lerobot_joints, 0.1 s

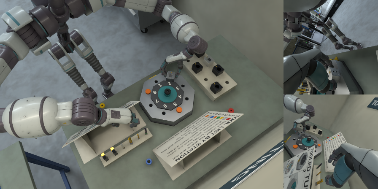R joints 135 55 -108 109 98 -47 3, 716 -157 291, 1 0 -100, 64 77 1, 46, tips 21 25 153, 34 91 155, 9 91 155. L joints 63 54 -35 96 110 -99 -124, 622 295 95, 22 -41 -89, 86 52 -3, 45, tips 22 -24 153, 34 -90 155, 9 -90 155. Torso joints 454. Base. Camera 1031 -276 1164, -37 28 -89, 71 70 -7
{"right_j1.pos": 135.3, "right_j2.pos": 55.0, "right_j3.pos": -108.1, "right_j4.pos": 109.1, "right_j5.pos": 98.1, "right_j6.pos": -47.4, "right_j7.pos": 2.6, "right_grip.pos": 39, "right_thumb_x.pos": 20.8, "right_thumb_y.pos": 24.9, "right_thumb_z.pos": 153.0, "right_index_x.pos": 34.0, "right_index_y.pos": 91.1, "right_index_z.pos": 155.0, "right_middle_x.pos": 9.4, "right_middle_y.pos": 91.1, "right_middle_z.pos": 154.7, "left_j1.pos": 63.4, "left_j2.pos": 53.8, "left_j3.pos": -35.3, "left_j4.pos": 95.7, "left_j5.pos": 109.5, "left_j6.pos": -99.2, "left_j7.pos": -124.3, "left_grip.pos": 38, "left_thumb_x.pos": 21.9, "left_thumb_y.pos": -24.0, "left_thumb_z.pos": 153.4, "left_index_x.pos": 33.9, "left_index_y.pos": -89.7, "left_index_z.pos": 154.8, "left_middle_x.pos": 9.5, "left_middle_y.pos": -89.9, "left_middle_z.pos": 154.7, "t1.pos": 454.4, "forward.pos": 0.0, "left.pos": 0.0, "turn_left.pos": 0.0}

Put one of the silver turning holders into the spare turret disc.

{"right_j1.pos": 135.3, "right_j2.pos": 55.1, "right_j3.pos": -108.1, "right_j4.pos": 109.1, "right_j5.pos": 98.1, "right_j6.pos": -47.4, "right_j7.pos": 2.6, "right_grip.pos": 39, "right_thumb_x.pos": 21.0, "right_thumb_y.pos": 24.5, "right_thumb_z.pos": 153.3, "right_index_x.pos": 33.9, "right_index_y.pos": 91.6, "right_index_z.pos": 155.2, "right_middle_x.pos": 9.5, "right_middle_y.pos": 91.2, "right_middle_z.pos": 154.7, "left_j1.pos": 63.3, "left_j2.pos": 54.0, "left_j3.pos": -35.2, "left_j4.pos": 95.9, "left_j5.pos": 109.5, "left_j6.pos": -99.0, "left_j7.pos": -124.1, "left_grip.pos": 39, "left_thumb_x.pos": 21.9, "left_thumb_y.pos": -24.2, "left_thumb_z.pos": 153.2, "left_index_x.pos": 34.0, "left_index_y.pos": -90.5, "left_index_z.pos": 154.6, "left_middle_x.pos": 9.6, "left_middle_y.pos": -90.6, "left_middle_z.pos": 154.6, "t1.pos": 454.3, "forward.pos": 0.1, "left.pos": 0.0, "turn_left.pos": 0.0}
